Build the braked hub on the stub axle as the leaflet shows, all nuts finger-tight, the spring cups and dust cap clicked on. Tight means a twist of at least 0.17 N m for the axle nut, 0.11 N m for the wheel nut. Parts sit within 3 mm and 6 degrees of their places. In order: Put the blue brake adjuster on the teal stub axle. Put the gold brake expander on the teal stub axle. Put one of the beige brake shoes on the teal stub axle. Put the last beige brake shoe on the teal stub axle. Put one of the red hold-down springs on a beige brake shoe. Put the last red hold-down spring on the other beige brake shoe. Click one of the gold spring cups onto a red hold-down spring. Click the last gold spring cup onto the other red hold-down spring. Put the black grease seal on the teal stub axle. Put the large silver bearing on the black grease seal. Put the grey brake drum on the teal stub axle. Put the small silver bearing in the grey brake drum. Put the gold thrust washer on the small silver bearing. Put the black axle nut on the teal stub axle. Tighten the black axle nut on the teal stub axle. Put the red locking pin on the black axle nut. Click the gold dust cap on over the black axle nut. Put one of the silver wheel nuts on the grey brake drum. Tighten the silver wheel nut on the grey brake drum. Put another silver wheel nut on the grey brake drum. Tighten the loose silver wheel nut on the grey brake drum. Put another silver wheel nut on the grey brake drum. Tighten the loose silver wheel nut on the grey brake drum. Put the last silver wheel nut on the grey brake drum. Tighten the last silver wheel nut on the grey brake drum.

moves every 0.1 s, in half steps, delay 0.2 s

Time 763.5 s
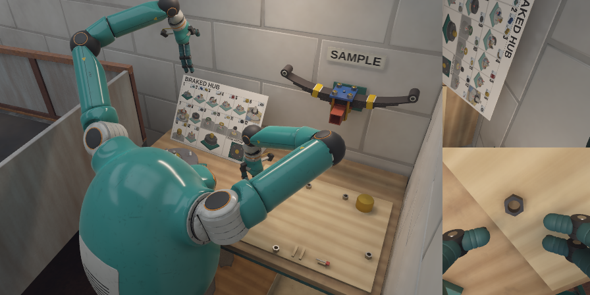C537 R524732493500600500550500414055t500464636i512536638m488536637e568646439 L475639586526587542519453586126t500586638i512415640m488414639e393608534

Rt500485499i500512499m500512499
hold
hold
R502504501500498500500t500504500i500496500m500496500
R503508502t500512500i500488500m500488500
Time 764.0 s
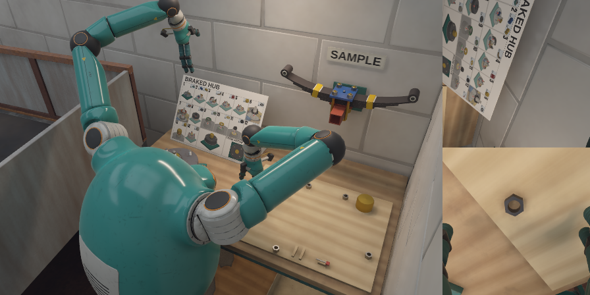C537 R524732493500600500550500414126t500425646i512574647m488574647e568646439 L475639586526587542519453586126t500586638i512415640m488414639e393608534

R502510504i500489500m500488500
R502510504500498500500t500510499i500490499m500489499
R503512502t500507499i500490499m500489499
R503512502500498500500t500506500i500489500m500489500
R501510503t500505500i500488500m500487500
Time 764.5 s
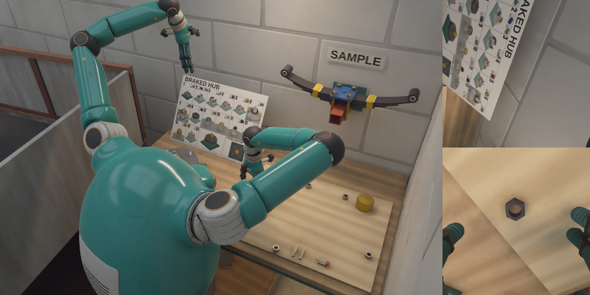C537 R525734494500600500552500414104t500439646i512560647m488559647e568647439 L475639586526587542519453586126t500586638i512415640m488414639e393608534

R501508503t500506500i500487500m500487500
R502510504500498500500t500508500i500488500m500488500
R503512502t500508500i500488500m500488500
R502516501t500509500i500488500m500488500
R499522502t500509500i500488500m500488500
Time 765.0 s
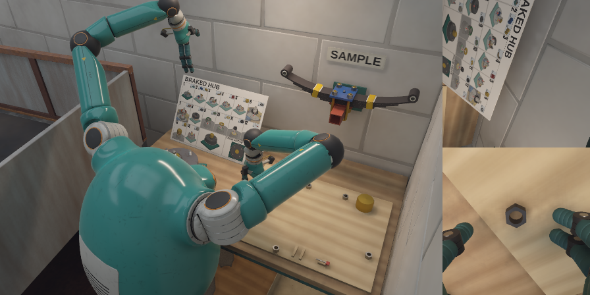C537 R525737495500600500553500415076t500448646i512542647m488541646e568649440 L475639586526587542519453586126t500586638i512415640m488414639e393608534

R499526502t500509500i500489500m500495500e495510509
R502524501t500509500i500495500m500495500
R502514501t500512500i500496500m500496500
Rt500512500
Rt500503499i500495499m500497499
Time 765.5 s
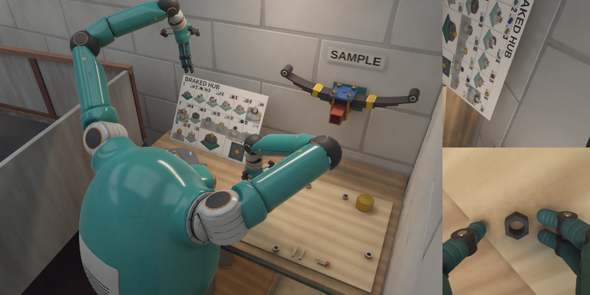C537 R526743495500600500553500415050t500462646i512528647m488529647e568652441 L475639586526587542519453586126t500586638i512415640m488414639e393608534

Rt500515496i500486497m500487497
Rt500518494i500481495m500482495
Rt500510497i500489498m500490498
Rt500494503i500505503m500505503
Rt500499502i500504502m500503502
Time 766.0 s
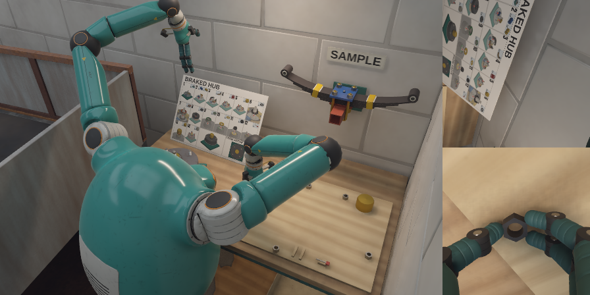C537 R525743495500600500553500415018t500480642i512515644m488516644e568652441 L475639586526587542519453586126t500586638i512415640m488414639e393608534

Rt500505500i500499500m500498500
Rt500512496i500492497m500491497
Rt500500501i500498501m500499501
Rt500498501i500501501m500501501
Rt500503500i500498500m500497500
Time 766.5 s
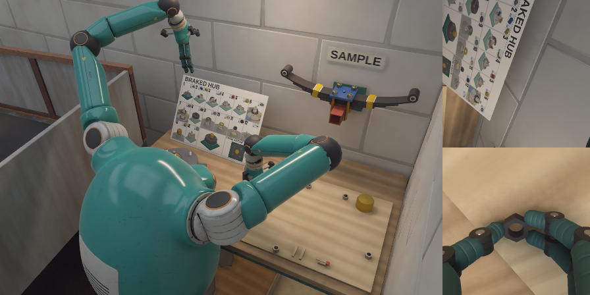C537 R525743495500600500553500415018t500481644i512515645m488517645e568652441 L475639586526587542519453586126t500586638i512415640m488414639e393608534

Rt500510497i500494497m500493497
Rt500507498i500496498m500495498
Rt500507498i500495499m500493498
Rt500507498
Ri500495499
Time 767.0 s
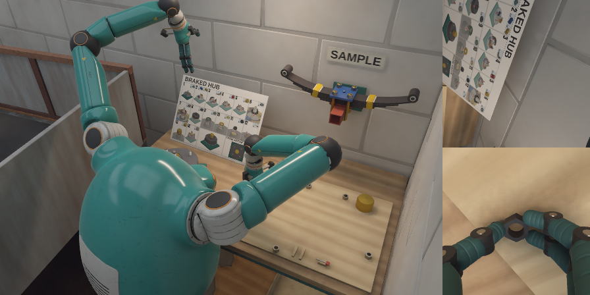C537 R525743495500600500553500415018t500481644i512515645m488517646e568652441 L475639586526587542519453586126t500586638i512415640m488414639e393608534

Rt500508498m500492498
R500498500t500509497i500494498
R500486500
R497470501m500491497
R479454509500498500500t500509497
R457448515i500493498
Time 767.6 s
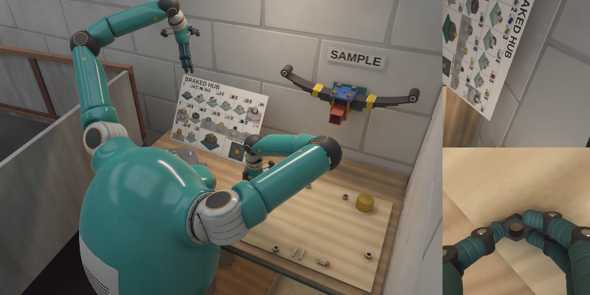C537 R525742495500600500553500415017t500481645i512514646m488517646e568652441 L475639586526587542519453586126t500586638i512415640m488414639e393608534

R433450524498498499500t500510497
R417454533500496500500m500490497
R410456537500496500500t500510496
R410456534500496500500t500511496m500490496
R410456534
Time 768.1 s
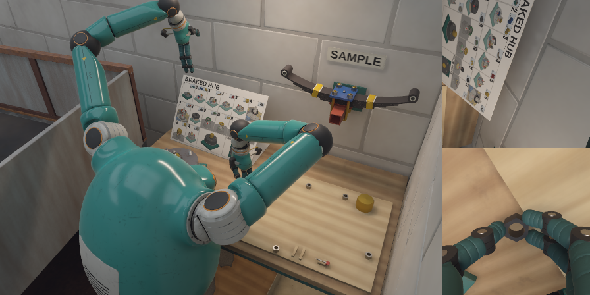C537 R512729500500600500555500416016t500482645i512514646m488516646e561645449 L475639586526587542519453586126t500586638i512415640m488414639e393608534

R409456536500496500500i500493497e431476548
R409456536500496500500e426476545
R410456534502496501500e426482541
R410456534501496503500e424484537
R411458535e419486534
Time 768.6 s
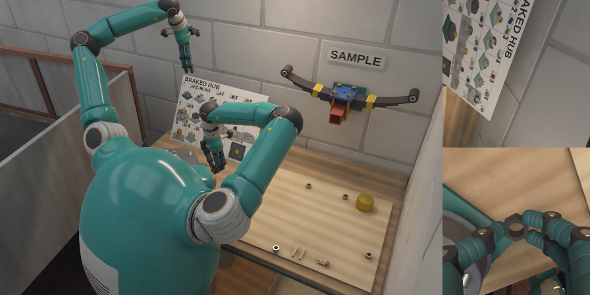C537 R488718510501600500558500418016t500482645i512514646m488516646e543640463 L475639586525587542519453586126t500586638i512415640m488414639e393608534

R409456536500496500500e412488530
R410456534
R412458533502496501500
R421464531502496501500
R444486521
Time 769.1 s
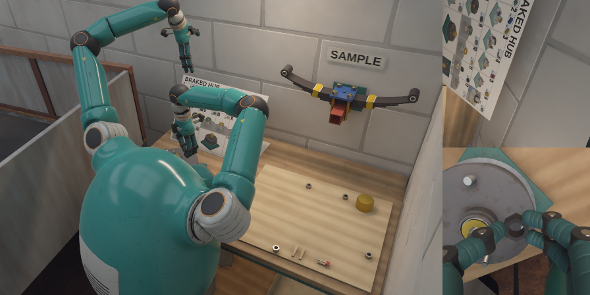C537 R463706519500600500560500420016t500482645i512514646m488516646e520636472 L475639586526587542519452586126t500586638i512415640m488414639e393608534

R468510512
R487512507
hold
hold
hold
